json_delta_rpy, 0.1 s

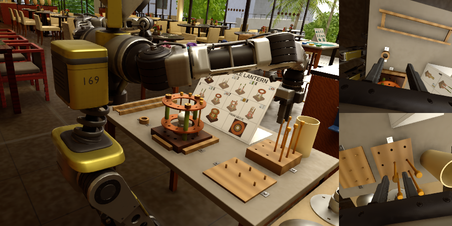R 564 -313 934, 0 0 -100, 100 3 0, 31. L 346 300 1002, 1 0 -100, 100 1 1, 51. Base. Camera -325 -745 1297, 58 72 -38, 79 -61 7

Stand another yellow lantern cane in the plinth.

{"right": {"position": {"x": -0.1, "y": -0.1, "z": -0.5}, "grip": 0.00}}
